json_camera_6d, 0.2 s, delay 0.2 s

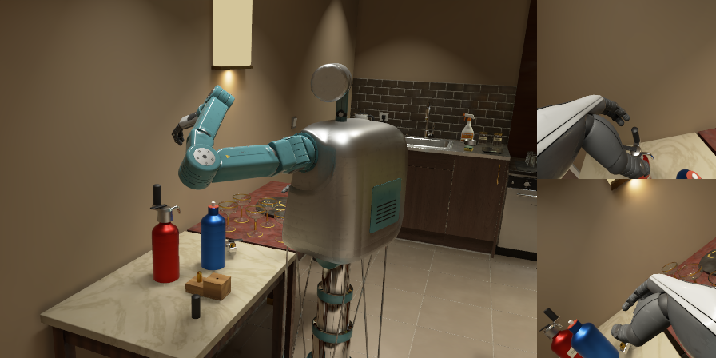R 78 55 1942, -83 31 -47, -54 -23 81, 16, tips 15 25 124, 15 69 125, 7 44 74. L -247 -123 1598, -1 71 71, 98 14 -12, 74, tips 15 -3 124, 23 -91 125, 6 -92 125. Base. Camera 1668, 3 -97 -25
{"right": {"position": [0.078, 0.055, 1.942], "rotation": [-0.143, -0.924, -0.355, -0.539, -0.228, 0.811], "gripper": 0.016, "thumb": [0.015, 0.025, 0.124], "index": [0.015, 0.069, 0.125], "middle": [0.007, 0.044, 0.074]}, "left": {"position": [-0.247, -0.123, 1.598], "rotation": [0.184, -0.694, 0.696, 0.983, 0.138, -0.122], "gripper": 0.074, "thumb": [0.015, -0.003, 0.124], "index": [0.023, -0.091, 0.125], "middle": [0.006, -0.092, 0.125]}, "base": [0.000, 0.000, 0.000]}

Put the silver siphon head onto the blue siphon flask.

{"right": {"position": [0.079, 0.055, 1.942], "rotation": [-0.143, -0.924, -0.355, -0.540, -0.228, 0.810], "gripper": 0.016, "thumb": [0.015, 0.025, 0.124], "index": [0.015, 0.069, 0.125], "middle": [0.007, 0.044, 0.075]}, "left": {"position": [-0.241, -0.074, 1.687], "rotation": [0.231, -0.605, 0.762, 0.973, 0.142, -0.181], "gripper": 0.075, "thumb": [0.015, -0.002, 0.124], "index": [0.023, -0.091, 0.125], "middle": [0.007, -0.092, 0.125]}, "base": [0.000, 0.000, 0.000]}
